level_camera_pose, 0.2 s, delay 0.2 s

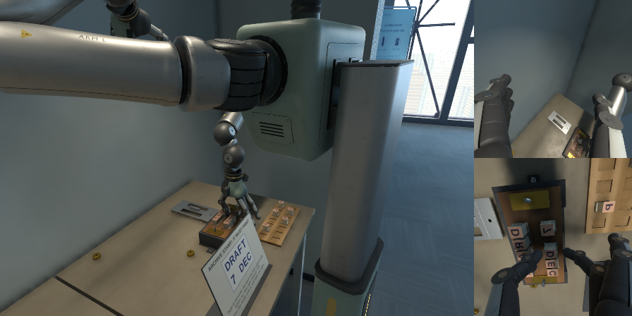R -27 554 829, -3 100 -1, 88 2 -47, 31, tips 0 -26 145, 23 89 139, 0 23 146, -23 91 139. L -273 -35 817, -14 43 89, 99 1 15, 126, tips 0 76 145, 23 -74 147, 0 -74 147, -23 -74 147. Base. Camera 1423, -1 37 93, 100 3 0
R493639457497600499588502453031t500500500i500500500m500500500r500500500 L432491454486543589599501515126t500500500i500500500m500500500r500500500 B500500500

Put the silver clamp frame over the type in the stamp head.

R487630463498600499588501453066t500483500i500513490m500518500r500507495
